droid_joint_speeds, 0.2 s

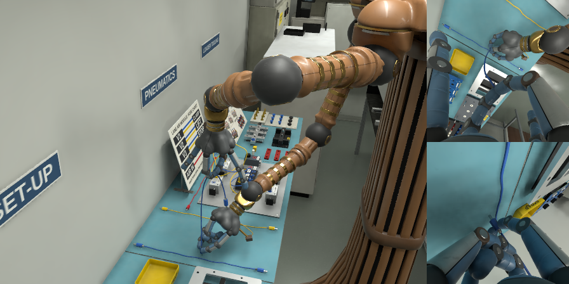R joints -19 13 -40 67 -8 -29 27, 574 308 38, 53 55 -65, 52 39 76, 0, tips 0 29 136, 12 0 179, 0 -24 91, -15 1 179. L joints 62 97 -114 124 -98 66 -42, 537 307 362, 0 0 -100, -25 -97 0, 0, tips 0 6 162, 124 0 174, 0 -7 162, -116 0 177. Torso joints 655. Base. Camera 252 1447 1071, 22 -87 -44, -97 -26 2

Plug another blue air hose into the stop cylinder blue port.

[0.15, -0.12, -0.02, 0.48, 0.15, -0.35, -0.28, 1.00, 0.000, 0.000, 0.000, 0.000, 0.000, 0.000, 0.000, 0.000, 0.000, 0.000, 0.000, 0.000, 0.06, 0.12, 0.17, 0.05, 0.23, 0.04, -0.08, 1.00, 0.000, 0.000, 0.000, 0.000, 0.000, 0.000, 0.000, 0.000, 0.000, 0.000, 0.000, 0.000, 0.000, 0.000, 0.000, 0.00]
